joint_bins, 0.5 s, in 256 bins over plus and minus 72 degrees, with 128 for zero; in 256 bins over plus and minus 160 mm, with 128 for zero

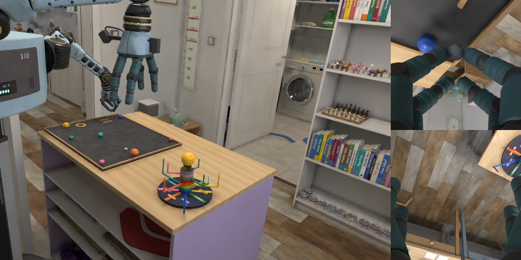R joints 127 4 -124 42 -44 100 121, 562 -94 1218, 0 0 -100, 0 100 0, 112, tips 19 -66 131, 19 66 131, -19 66 131, -19 -66 131. L joints 78 132 -123 76 -89 32 134, -25 783 851, -3 41 -91, -100 -7 0, 13, tips 18 15 130, 19 -14 131, -19 -9 129, -19 9 129. Torso joints 723. Base. Camera 889 -736 1400, -25 90 -35, 95 30 9

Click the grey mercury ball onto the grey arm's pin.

128 128 128 129 128 128 128 255 128 128 128 128 128 128 128 128 128 128 128 128 128 128 128 129 128 128 128 1 129 128 128 128 127 129 128 128 128 128 129 128 128 128 128 128
